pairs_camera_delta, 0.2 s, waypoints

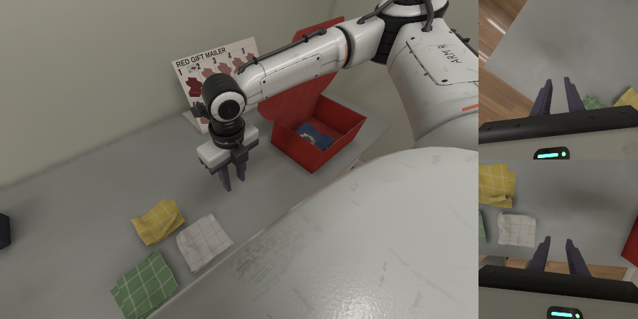R -14 58 518, 5 61 79, 77 -52 36, 36. L -439 324 304, -6 59 81, 2 -81 59, 28. Base. Head -36 50. Camera 584, 0 -64 -77

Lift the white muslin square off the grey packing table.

R: position x=-31 y=+30 z=-10 rotation rx=-0.1 ry=-0.2 rz=+0.1 grip=+3 | L: position x=+0 y=+0 z=+0 rotation rx=+0.0 ry=+0.0 rz=+0.0 | base forward=+0 left=+0 turn_left=+0.0
